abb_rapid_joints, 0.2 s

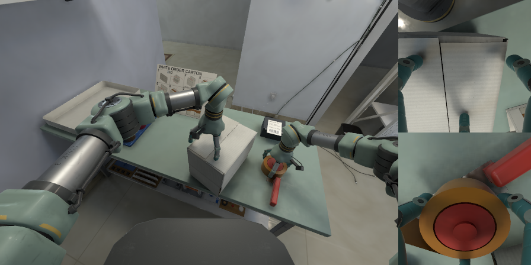R joints 72 47 -103 74 -116 72 103, 525 -368 35, 0 0 -100, 6 100 0, 99, tips 0 -57 147, 50 30 147, -50 29 147. L joints 82 3 -85 76 -140 117 114, 520 -40 220, 1 6 -100, 16 98 7, 129, tips 0 73 147, 63 -37 147, -62 -36 147. Torso joints 474. Base. Head 0 46. Camera 107 -2 711, 69 0 -72, 0 -100 0
T_ROB_R: MoveAbsJ [71.9,47.0,-102.9,74.4,-115.9,72.3,103.4], vmax, fine, tool0;
T_ROB_R: g_MoveTo 99.0;
T_ROB_R: Set_thumb [0.0,-57.1,146.5];
T_ROB_R: Set_index [49.6,29.6,146.7];
T_ROB_R: Set_middle [-49.6,29.4,146.8];
T_ROB_L: MoveAbsJ [82.1,2.8,-85.3,76.5,-140.1,117.4,114.1], vmax, fine, tool0;
T_ROB_L: g_MoveTo 129.0;
T_ROB_L: Set_thumb [0.0,72.6,147.0];
T_ROB_L: Set_index [62.9,-36.6,147.0];
T_ROB_L: Set_middle [-62.4,-36.4,147.2];
Set_torso [473.8];
Set_base [0.0,0.0,0.0];
Set_head [0.0,45.8];

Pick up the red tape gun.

T_ROB_R: MoveAbsJ [77.5,49.7,-101.6,77.8,-113.1,78.2,102.1], vmax, fine, tool0;
T_ROB_R: g_MoveTo 84.4;
T_ROB_R: Set_thumb [0.0,-20.5,139.0];
T_ROB_R: Set_index [2.7,1.4,131.7];
T_ROB_R: Set_middle [-2.9,2.0,131.8];
T_ROB_L: MoveAbsJ [81.8,2.4,-86.5,76.5,-141.1,117.4,114.8], vmax, fine, tool0;
T_ROB_L: g_MoveTo 130.8;
T_ROB_L: Set_thumb [0.0,72.7,147.0];
T_ROB_L: Set_index [64.6,-37.5,147.0];
T_ROB_L: Set_middle [-64.4,-35.4,146.2];
Set_base [0.0,-0.2,0.0];
Set_head [0.1,45.8];
